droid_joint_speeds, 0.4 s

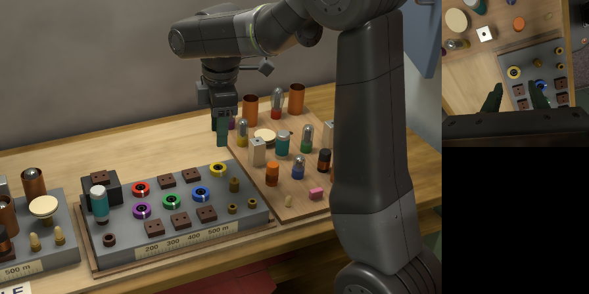R joints -11 25 87 1 67 119, 515 28 957, 0 1 -100, -95 31 1, 46. Torso joints 375. Base. Camera -268 468 1575, 70 -40 -59, -49 -87 1

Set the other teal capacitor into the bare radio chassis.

[0.49, 0.12, -0.02, -0.01, -0.10, -0.77, 0.59, 0.000, 0.000, 0.000, 0.000]
